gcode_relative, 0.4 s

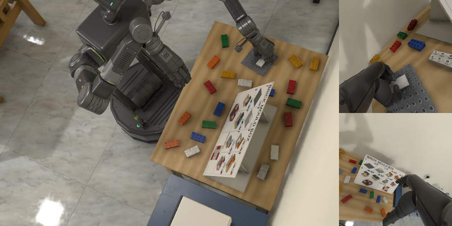R 436 -39 469, 0 0 -100, 100 0 0, 96, tips 15 -12 123, 21 106 124, 4 106 125, -13 107 122, -28 104 102. L 546 378 20, 0 0 -100, -99 -14 0, 4, tips 17 -33 107, 18 -59 108, 6 -44 74, -10 -40 66, -21 -39 60. Base. Camera 993 -410 1801, -33 16 -93, 75 65 -15

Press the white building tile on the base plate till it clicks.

T2 G91 G1 X0.1 Y-0.1 Z-4.4 A0.0 B0.0 C0.0 S0.0
T2 M100 (thumb) 1.7 -8.2 -2.1
T2 M100 (index) 1.3 4.7 -1.6
T2 M100 (middle) 0.1 0.3 -2.2
T2 M100 (ring) -1.2 -0.6 -1.0
T2 M100 (little) -0.5 0.3 -1.1
